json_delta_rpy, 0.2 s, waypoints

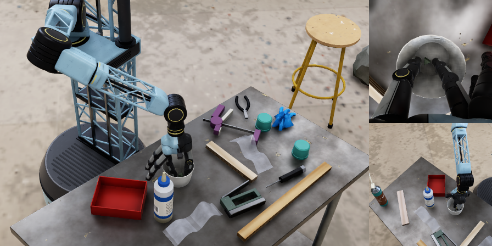R 210 706 39, 9 17 -98, 69 -72 -6, 23, tips 0 -33 189, 30 113 166, 0 13 189, -30 113 166. Camera 1259 1466 1553, -58 -41 -70, -61 79 4

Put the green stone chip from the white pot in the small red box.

{"arm": {"position": {"x": -0.2, "y": -0.8, "z": -2.3}, "rotation": {"roll": 0.7, "pitch": -0.6, "yaw": 0.4}, "grip": 0.12, "thumb": {"thumb_x": 0.0, "thumb_y": 5.0, "thumb_z": 0.0}, "index": {"index_x": 0.0, "index_y": -0.4, "index_z": -0.2}, "middle": {"middle_x": 0.0, "middle_y": 0.5, "middle_z": 0.7}, "ring": {"ring_x": 0.0, "ring_y": 0.0, "ring_z": 0.1}}}
